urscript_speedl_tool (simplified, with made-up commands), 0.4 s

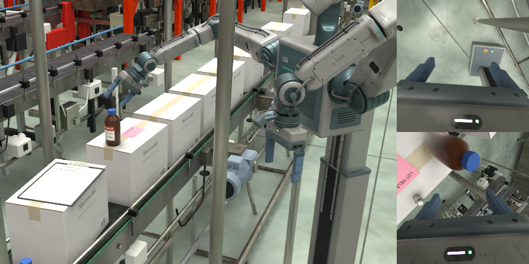R -333 741 2106, -64 75 -18, -54 -61 -58, 91. L 231 597 1204, 0 100 0, -43 0 91, 110. Camera 1178, 1 39 92, 100 -3 0

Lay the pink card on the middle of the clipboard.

right: speedl(in_tool([-0.018, -0.079, -0.001, 0.33, 0.14, 0.61]), a=5)
right: rq_move(51)
left: speedl(in_tool([0.000, 0.000, 0.000, 0.00, 0.00, 0.00]), a=5)
left: rq_move(0)
